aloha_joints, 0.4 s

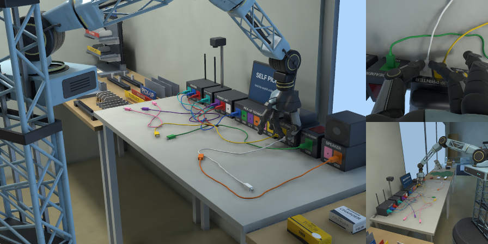R joints 59 67 26 76 -33 41 -94, 654 -554 56, 6 -1 -100, 33 94 1, 6, tips 0 -16 175, 30 95 176, 0 13 177, -30 95 176. Torso joints 634. Base. Camera -931 -1195 705, 78 53 -33, 55 -83 -4
[1.025, 1.168, 0.447, 1.327, -0.583, 0.718, -1.634, 0.04, 0.000, -0.016, 0.175, 0.030, 0.095, 0.176, 0.000, 0.013, 0.177, -0.030, 0.095, 0.176, 0.634, 0.000, 0.000, 0.000]

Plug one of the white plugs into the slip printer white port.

[1.029, 1.157, 0.444, 1.352, -0.585, 0.692, -1.624, 0.00, 0.000, 0.013, 0.159, 0.030, 0.096, 0.176, 0.000, -0.031, 0.148, -0.030, 0.095, 0.176, 0.634, 0.000, 0.000, 0.001]
